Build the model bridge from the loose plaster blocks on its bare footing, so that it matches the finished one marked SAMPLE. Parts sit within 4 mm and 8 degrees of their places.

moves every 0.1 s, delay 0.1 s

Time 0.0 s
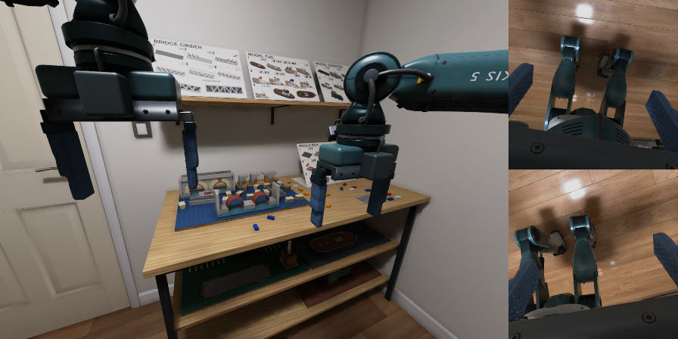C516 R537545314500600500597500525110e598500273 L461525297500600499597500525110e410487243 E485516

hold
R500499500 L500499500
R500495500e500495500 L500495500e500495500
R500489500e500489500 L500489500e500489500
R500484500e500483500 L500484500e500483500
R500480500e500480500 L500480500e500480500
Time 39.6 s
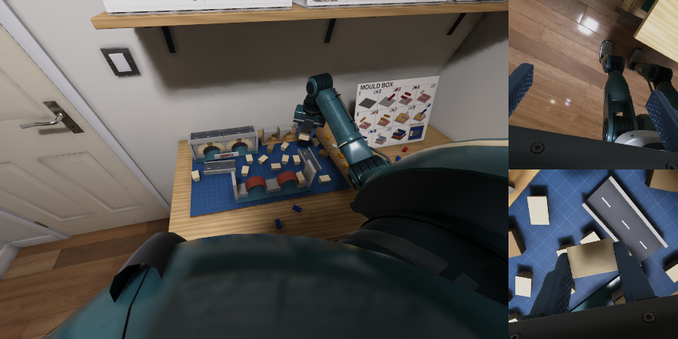C550 R545612380501600506591502458039e571586313 L398559255500600499590500544110e369520187 E474550

R492479454487527507500e543476495
R492486454487526509500e537483489
R491494457488526510500e533490483
R491503461490527511500e535490477
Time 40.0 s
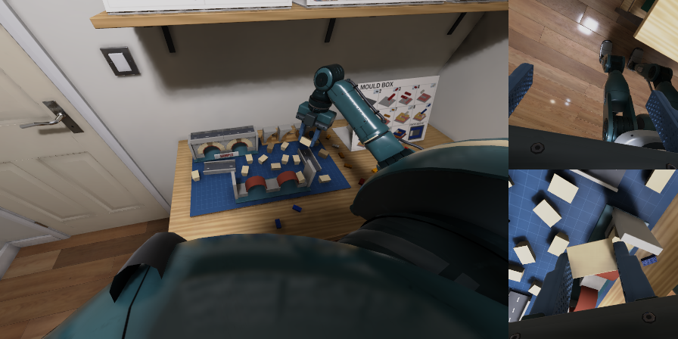C550 R541605364490599492571501430039e583579310 L398558255500600500590500544110e368520187 E474550

R492514465491527512500e538488472
R492525471492527513500e537486469
R493533478494525513500e528495468
R495537487496521511500
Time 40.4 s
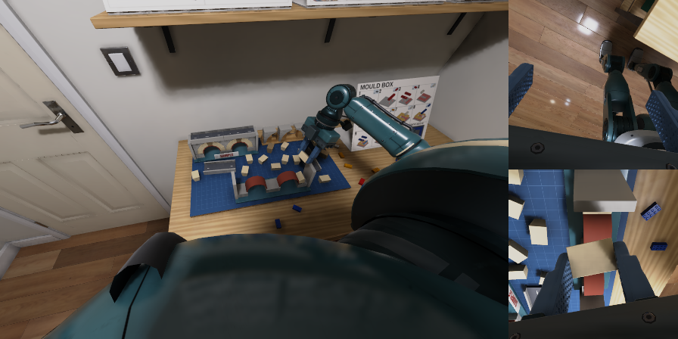C550 R538615349467594489534501406039e601574296 L398558255500600500590500544110e368520187 E474550

R498534493497516509500
R499526497499510505500
R500516499500505502500
R500507500
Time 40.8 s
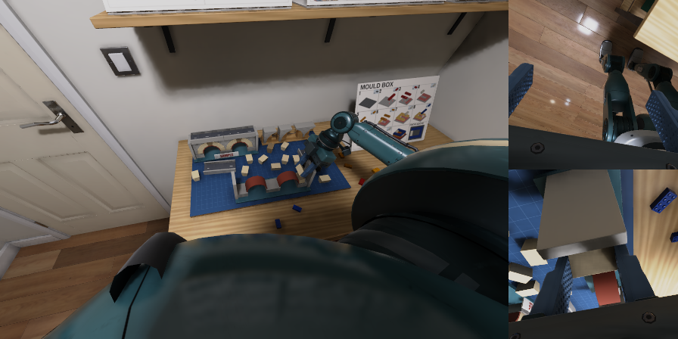C550 R538625347458590493518501402039e602578289 L398558255500600500590500544110e368520187 E474550

hold
hold
R500500500
R499503500
R498507501
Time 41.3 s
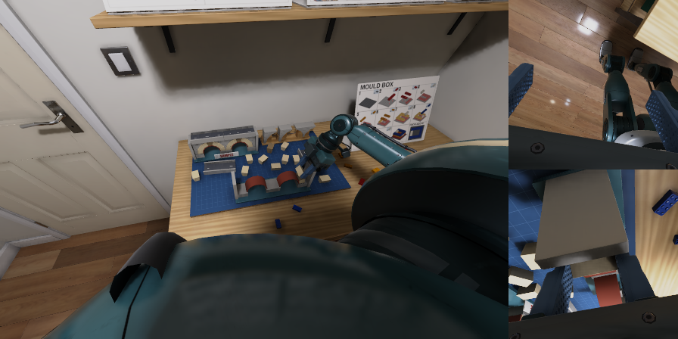C550 R538627347457590493518501402039e602579288 L398558255500600500590500544110e368520187 E474550

R498509501
R499509501
R500507500
R500504500
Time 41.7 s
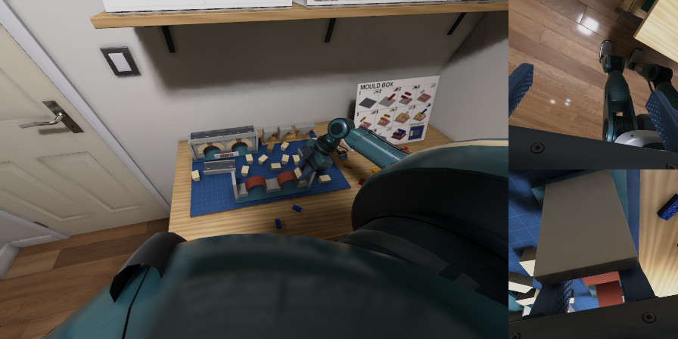C550 R537630348457590493518501402039e601581288 L398558255500600500590500544110e368520187 E474550

R500503500
hold
hold
hold
R499500500500500500514
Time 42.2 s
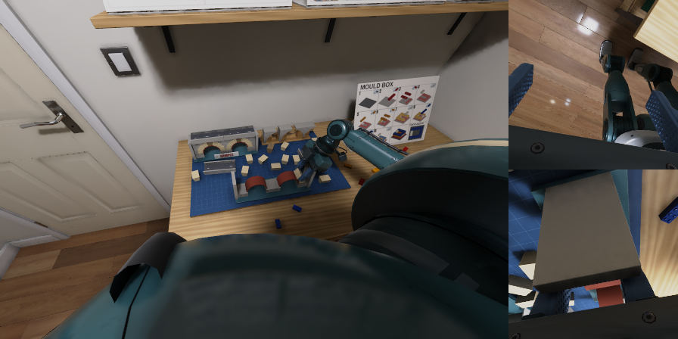C550 R537631348457590493518501402039e601581288 L398558255500600500590500544110e368520187 E474550

hold
hold
hold
R501495499
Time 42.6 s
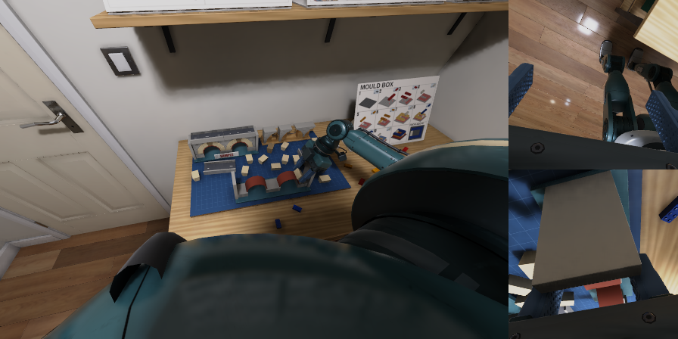C550 R537631348457590493518501402053e601581288 L398558255500600500590500544110e368520187 E474550

R501486499
R500474501
R500464503501500498500
R502461511501501495500
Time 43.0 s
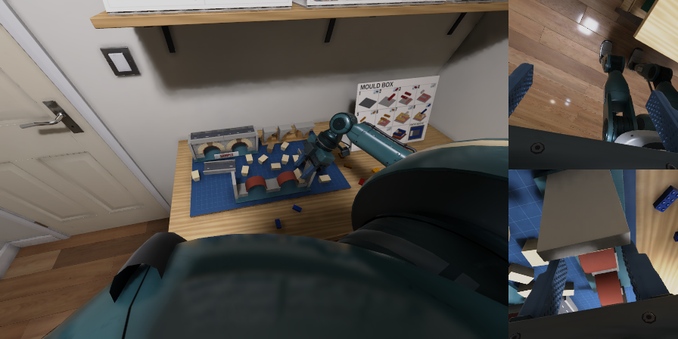C550 R537621348458591493518501402053e603577290 L398558255500600500590500544110e368520187 E474550

R504464525502502490500
R506479537502503486500
R508502545503505483500
R507522545503505482500
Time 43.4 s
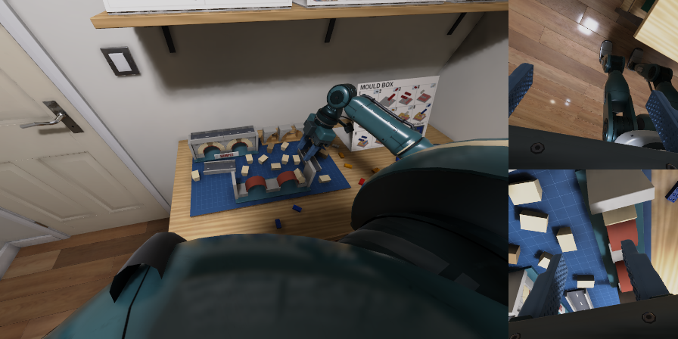C550 R539612360473596497515501401053e599573300 L398558255500600500590500544110e368520187 E474550

R506533541503504483500
R505537534502503486500
R503537525502502490500
R502532516501502494500
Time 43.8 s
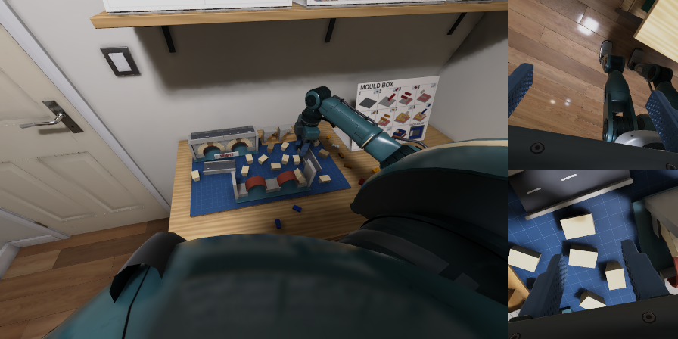C550 R541625376495600500509501400053e585577311 L398558255500600500590500544110e368520187 E474550

R501524508501501497500
R500515502
R500507500
hold
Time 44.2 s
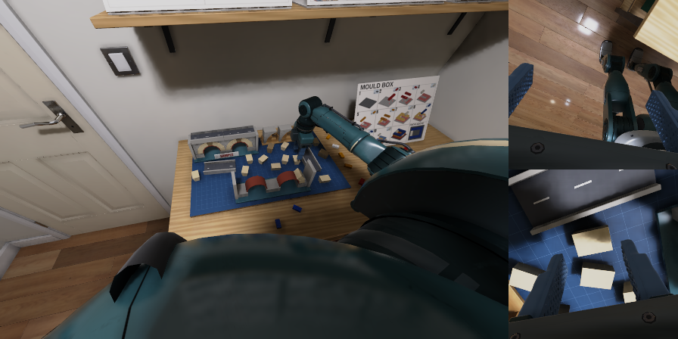C550 R542634379499600501508501400053e579579313 L398558255500600500590500544110e368520187 E474550

hold
R500507500
R500514500
R500518500
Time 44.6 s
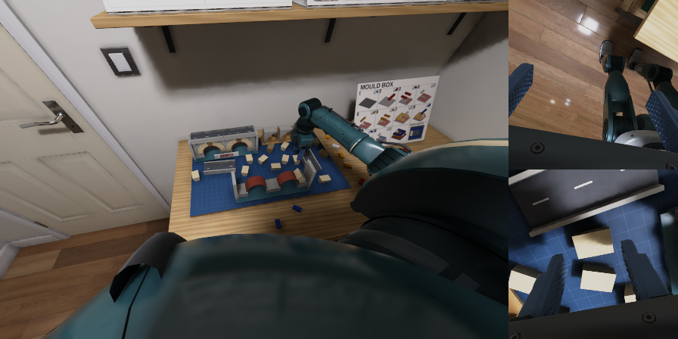C550 R541637379499600501508501400053e579581312 L398558255500600500590500544110e368520187 E474550

R501518500
R501515500500501500500
R500511500
R500507500
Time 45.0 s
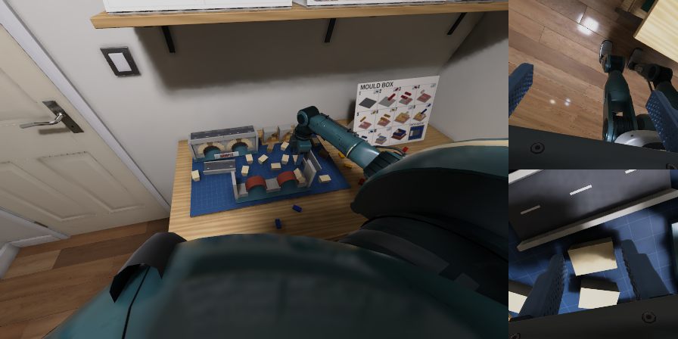C550 R542642379499600501508501400053e577582312 L398558255500600500590500544110e368520187 E474550

R500504500
R500502500
hold
hold
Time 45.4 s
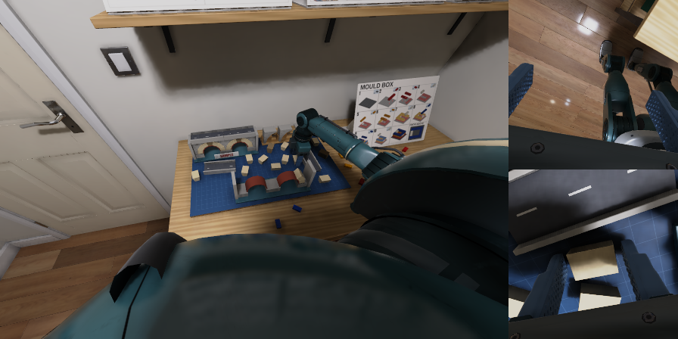C550 R542644379499600501508501400053e577583312 L398558255500600500590500544110e368520187 E474550

hold
R500500500500500500482
hold
hold
hold
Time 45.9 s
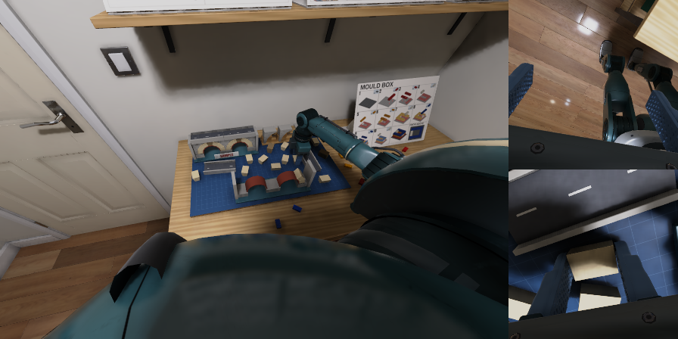C550 R542644379499600501508501400040e577583312 L398558255500600500590500544110e368520187 E474550

hold
hold
R500494500
R500484500
R500470498500500501500
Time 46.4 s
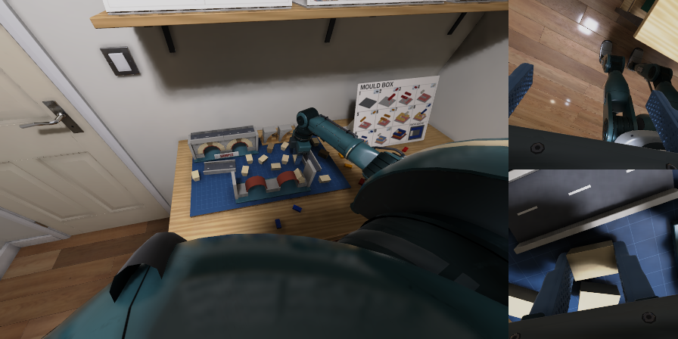C550 R542642379499600501508501400039e577583312 L398558255500600500590500544110e368520187 E474550

R499458493499499502500
R496452484499498506500
R492452471498497511500e530486488
R489462458498496517500e536488478
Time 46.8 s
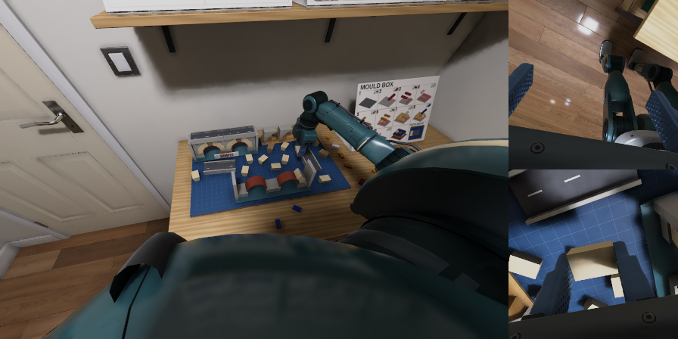C550 R540622372490600501510502400039e587577309 L398558255500600500590500544110e368520187 E474550

R486477447496495521500
R485494446496494521500
R486508453496495519500
R490515467497497514500
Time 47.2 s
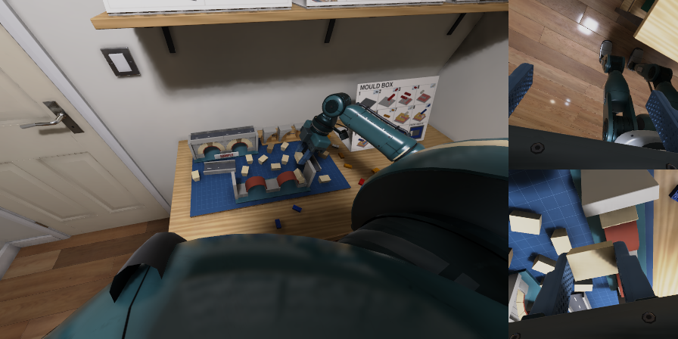C550 R534618351463593495517502401039e601576295 L398559255500600500590500544110e368520187 E474550

R495518483498498507500
R498514494499499503500
R499507499
hold
